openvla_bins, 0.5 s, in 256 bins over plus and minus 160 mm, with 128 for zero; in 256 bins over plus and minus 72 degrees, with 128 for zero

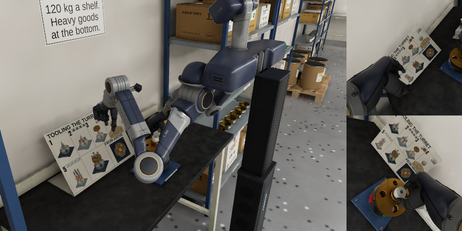R -85 101 1397, -2 90 43, -97 -12 20, 16, tips 20 25 124, 15 66 125, 7 45 63, -10 43 56, -22 42 51. L -257 40 1165, -2 90 44, 64 35 -69, 24, tips 15 -19 125, 15 -74 125, 6 -43 74, -10 -40 66, -21 -39 60. Base. Camera 892, 2 -90 -44

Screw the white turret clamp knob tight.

128 128 127 128 128 128 62 122 101 136 125 150 135 128 128 128 128 128 128 128 128 128 128 128 128 128 128 128 64 128 128 128 128 128 128 128 128 128 128 128 128 128 128 128 128 128 128
